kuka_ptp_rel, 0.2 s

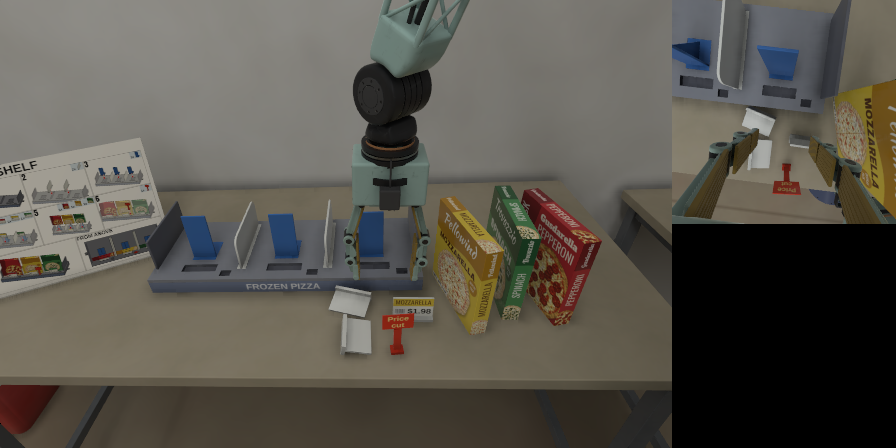R joints 44 32 124 1 23 44, 474 -429 120, 2 0 -100, -100 -1 -2, 97. Torso joints 130. Base. Camera 494 153 625, 10 -82 -57, -100 -8 -6

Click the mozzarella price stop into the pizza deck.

PTP_REL {A1 1.51, A2 -0.68, A3 4.36, A4 0.04, A5 -3.68, A6 -1.56}
